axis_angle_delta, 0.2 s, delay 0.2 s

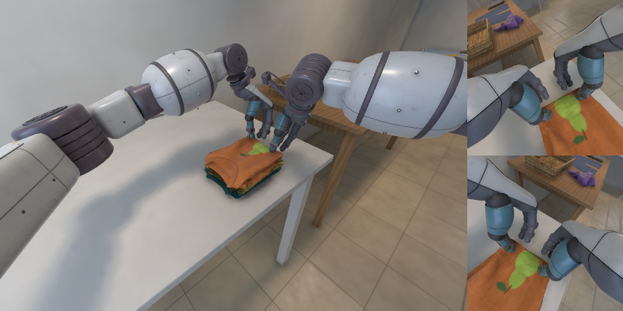R 827 -73 886, -7 33 -94, 83 -50 -24, 28, tips 21 34 153, 30 82 155, 6 82 154. L 885 -9 891, -33 1 -94, -63 74 23, 27, tips 21 -34 154, 30 -82 155, 6 -82 155. Base. Head 6 36. Camera 265 9 1242, 81 9 -59, 11 -99 0

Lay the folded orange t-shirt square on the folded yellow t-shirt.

right position: 0.7 -0.5 0.3; rotation: -0.67 -0.75 0.01 4.9; gripper: 3.4; thumb: 0.0 -0.3 0.0; index: 0.0 0.3 0.0; middle: 0.0 0.2 0.0
left position: 0.7 -0.6 0.2; rotation: -0.67 -0.74 -0.01 4.7; gripper: 3.4; thumb: 0.0 0.3 0.0; index: 0.0 -0.3 0.0; middle: 0.0 -0.2 0.0
base: 0.0 0.0 0.0
